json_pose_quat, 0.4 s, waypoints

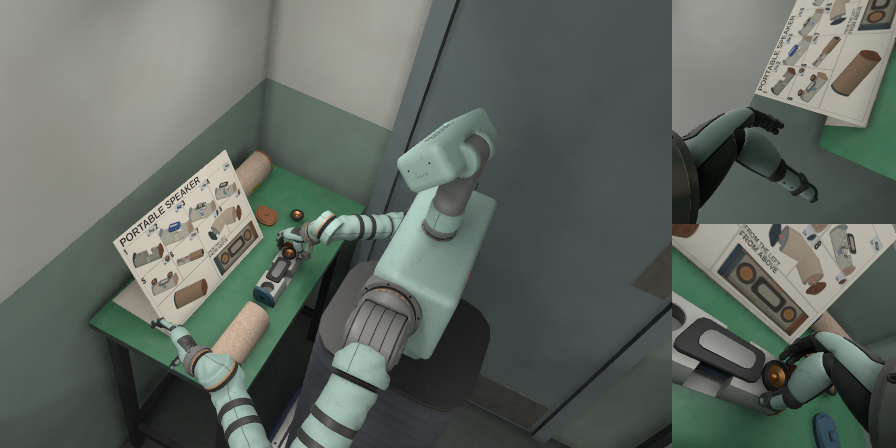R 362 -163 50, 0 -1 -100, 97 -23 0, 52, tips 13 7 105, 18 71 105, 3 72 105. L 435 299 134, 61 8 -79, -73 45 -51, 81, tips 13 10 103, 18 -89 104, 3 -89 105. Base. Camera -11 800 1263, 18 -67 -72, -89 -43 18
{"right": {"position": [0.362, -0.163, 0.050], "rotation": [0.004, 0.784, 0.621, -0.005], "gripper": 0.052, "thumb": [0.013, 0.007, 0.105], "index": [0.018, 0.071, 0.105], "middle": [0.003, 0.072, 0.105]}, "left": {"position": [0.435, 0.299, 0.134], "rotation": [0.295, -0.506, 0.799, -0.134], "gripper": 0.081, "thumb": [0.013, 0.010, 0.103], "index": [0.018, -0.089, 0.104], "middle": [0.003, -0.089, 0.105]}, "base": [0.000, 0.000, 0.000]}

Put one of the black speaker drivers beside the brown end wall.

{"right": {"position": [0.363, -0.162, 0.060], "rotation": [0.001, 0.784, 0.621, -0.003], "gripper": 0.045, "thumb": [0.013, 0.013, 0.105], "index": [0.018, 0.065, 0.105], "middle": [0.003, 0.067, 0.105]}, "left": {"position": [0.436, 0.299, 0.134]}}
